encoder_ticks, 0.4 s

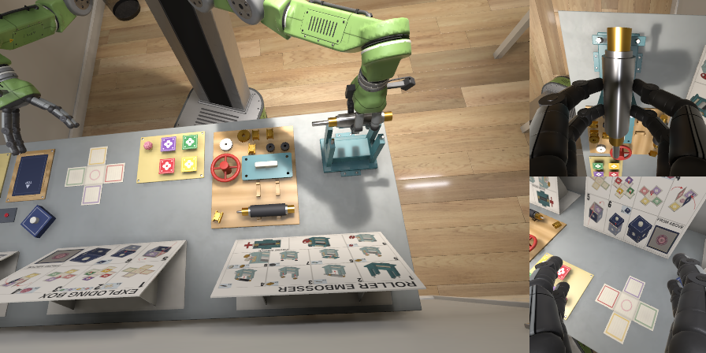R joints -2 -30 77 73 62 -95 77, 567 -45 265, 55 56 -62, 74 -67 5, 126, tips 18 -74 147, 18 74 147, -18 74 147, -18 -74 147. L joints 68 31 63 11 133 130 -94, 287 718 223, 0 0 -100, 93 36 0, 28, tips 18 22 146, 18 -22 146, -18 -22 146, -18 22 145. Torso joints 751. Base. Camera 711 693 918, -29 -21 -94, -31 94 -12
2030,1705,2922,2876,2755,972,2925,126,18,-74,147,18,74,147,-18,74,147,-18,-74,147,2826,2396,2763,2168,3558,3531,974,28,18,22,146,18,-22,146,-18,-22,146,-18,22,145,751,0,0,2048

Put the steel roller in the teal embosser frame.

2031,1705,2922,2876,2756,973,2924,126,18,-74,147,18,74,147,-18,74,147,-18,-74,147,2826,2383,2752,2182,3568,3515,985,14,18,-10,129,18,23,119,-18,22,119,-18,-21,120,751,0,0,2048
